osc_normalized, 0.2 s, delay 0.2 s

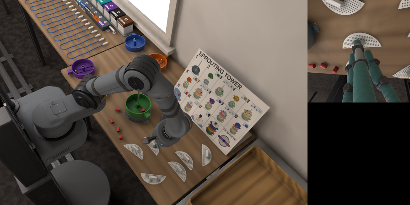R 386 -228 54, 0 34 -94, 50 -81 -29, 24. Base. Camera -21 -618 1092, 41 44 -80, 79 -61 8

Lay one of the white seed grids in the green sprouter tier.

[-0.003, 0.016, -0.050, 0.000, 0.000, 0.000, 0.63, 0.000, 0.000, 0.000]
